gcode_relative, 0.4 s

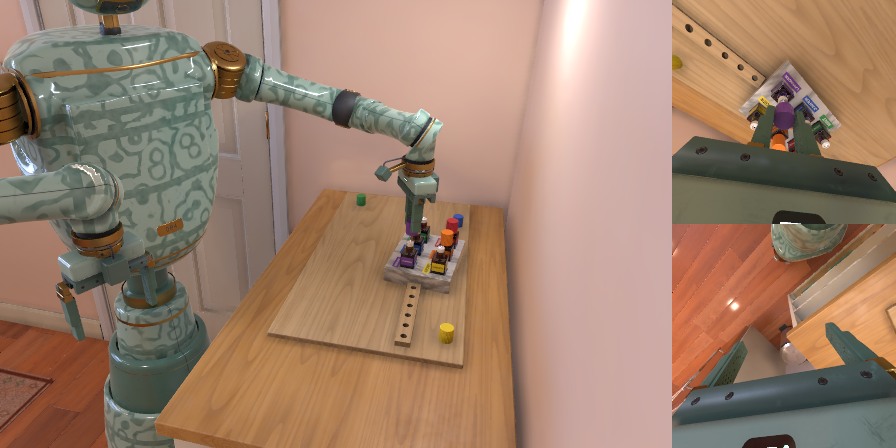R 346 -224 1028, 0 0 -100, 0 100 0, 110. L 496 384 1010, -2 1 -100, -81 59 2, 26. Base. Camera 1047 -494 1526, -59 67 -45, 75 66 0

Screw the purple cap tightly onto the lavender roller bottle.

T2 G91 G1 X4.1 Y-2.9 Z-7.4 A0.0 B0.0 C3.1 S22.3
